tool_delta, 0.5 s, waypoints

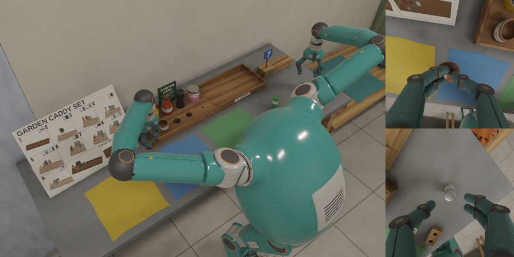R 555 1129 1382, 1 100 0, 99 -1 -14, 54, tips 0 -36 145, 12 35 147, -12 35 147. L -174 1115 934, 0 100 1, 72 0 69, 3, tips 0 10 144, 12 -9 145, -12 -11 146. Base. Camera 2074, 0 74 67, 100 0 0

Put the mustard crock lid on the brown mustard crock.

R500500500500500500501t500500500i500501500m500500500 L565626506499500514497t500488494i500506498m500513494 B500500500
